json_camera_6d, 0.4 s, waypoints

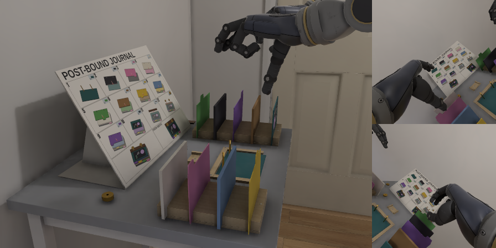R 217 -217 950, -55 80 25, -83 -50 -24, 26, tips 15 26 124, 24 67 125, 6 67 125, -10 40 66, -22 39 60. L 107 -106 650, -41 65 64, 64 70 -32, 96, tips 15 12 123, 23 -106 124, 6 -106 125, -10 -40 66, -22 -39 59. Base. Camera 414, -3 -94 -34
{"right": {"position": [0.217, -0.217, 0.950], "rotation": [0.072, 0.340, -0.938, -0.833, -0.497, -0.244], "gripper": 0.026, "thumb": [0.015, 0.026, 0.124], "index": [0.024, 0.067, 0.125], "middle": [0.006, 0.067, 0.125], "ring": [-0.010, 0.040, 0.066], "little": [-0.022, 0.039, 0.060]}, "left": {"position": [0.107, -0.106, 0.650], "rotation": [0.657, -0.278, 0.701, 0.635, 0.704, -0.316], "gripper": 0.096, "thumb": [0.015, 0.012, 0.123], "index": [0.023, -0.106, 0.124], "middle": [0.006, -0.106, 0.125], "ring": [-0.010, -0.040, 0.066], "little": [-0.022, -0.039, 0.059]}, "base": [0.000, 0.000, 0.000]}

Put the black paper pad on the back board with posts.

{"right": {"position": [0.219, -0.151, 0.975], "rotation": [0.072, 0.340, -0.938, -0.833, -0.497, -0.244], "gripper": 0.026, "thumb": [0.015, 0.026, 0.124], "index": [0.024, 0.067, 0.126], "middle": [0.006, 0.067, 0.125], "ring": [-0.010, 0.040, 0.066], "little": [-0.021, 0.039, 0.060]}, "left": {"position": [0.109, -0.040, 0.673], "rotation": [0.657, -0.277, 0.701, 0.635, 0.705, -0.317], "gripper": 0.096, "thumb": [0.015, 0.012, 0.123], "index": [0.023, -0.106, 0.124], "middle": [0.005, -0.106, 0.125], "ring": [-0.010, -0.040, 0.067], "little": [-0.021, -0.039, 0.059]}, "base": [0.000, 0.000, 0.000]}
